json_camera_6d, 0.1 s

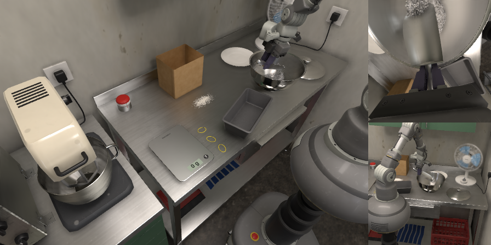R 355 -257 987, -20 59 78, 49 75 -45, 17. Camera 734, 0 -66 -75
{"arm": {"position": [0.355, -0.257, 0.987], "rotation": [0.851, -0.292, 0.436, 0.487, 0.751, -0.446], "gripper": 0.017}}

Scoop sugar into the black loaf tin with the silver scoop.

{"arm": {"position": [0.328, -0.229, 0.934], "rotation": [0.802, -0.380, 0.461, 0.573, 0.709, -0.411], "gripper": 0.000}}
